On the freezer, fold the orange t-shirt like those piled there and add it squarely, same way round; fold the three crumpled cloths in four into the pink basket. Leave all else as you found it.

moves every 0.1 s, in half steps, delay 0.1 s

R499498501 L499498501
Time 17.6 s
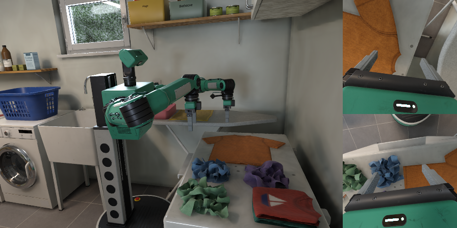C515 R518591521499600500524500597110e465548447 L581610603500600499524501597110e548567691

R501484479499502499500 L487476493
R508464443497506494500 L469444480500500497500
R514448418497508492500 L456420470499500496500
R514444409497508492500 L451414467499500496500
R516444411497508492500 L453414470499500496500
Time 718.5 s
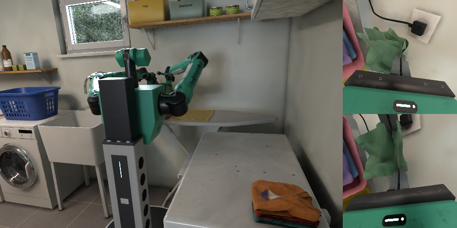C515 R492570761496555583517418555002e543518639 L467570770547556568517418555002e356545692

R506510514 L506510514
R511522531 L510524533
R516532541 L514532542
R516534538 L514530540
R508534520 L507532521
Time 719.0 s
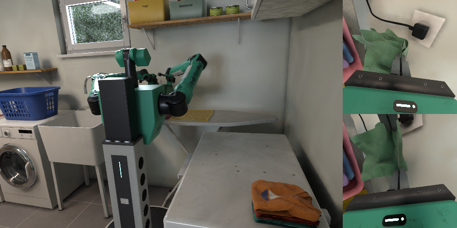C515 R493574767496555583517418555002e541523643 L468575776547556568517418555002e360547693

R501536504 L501536504
R499540496 L499542496e506520506
R500542494 L499542496e504518504
R500538483e518534507 L497536483
R496528467e527526501 L494528469
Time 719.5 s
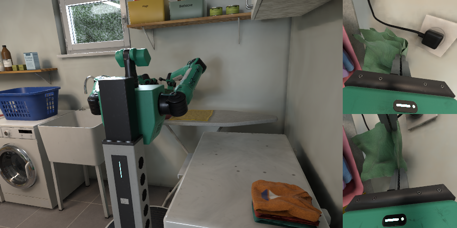C515 R494585770496555583517418555002e541529646 L469585779547556569517418555002e362552695

R493522459e523514497 L492522460
R490520459e516506496 L490520459
R490524459e513508496 L490524459
R492522460e513508496 L490524462
R492520458499500501500e514506494 L492520458
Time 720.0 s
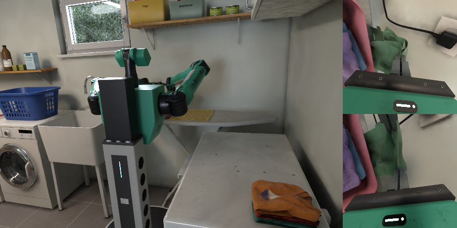C515 R492592761496555584517418555002e547532645 L467592770547556569517418555002e356555694

R490516453e514502494 L490514453499500501500
R490512451497500500500 L489514452
R490512451496500501500 L489514452497500500500
R487514450496500501500 L489514452497500500500
R489514455 L492512455496500501500
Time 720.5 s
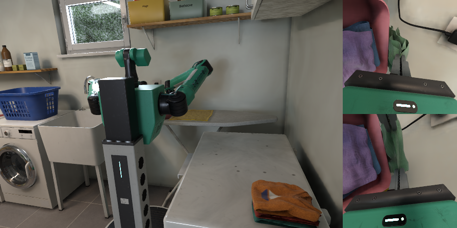C515 R489597750496556582517419556002e551532642 L464597759547557568517419556002e350557692

R493508470 L496508470
R499502487499500501500
hold
hold
hold
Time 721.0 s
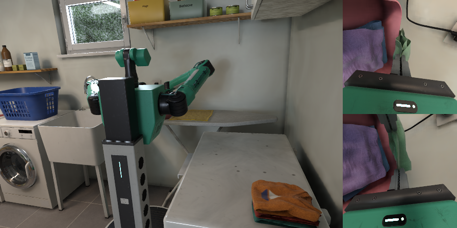C515 R488599744495558582518420558002e553532641 L463599753547558567518420558002e348558692

hold
hold
R496504479499500499500e499496499 L496502479
R492510460497500500500e503494494 L492508460497500500500
R489510449496500501500 L489512449496500501500
R489508449496500501500 L489510449494500503500
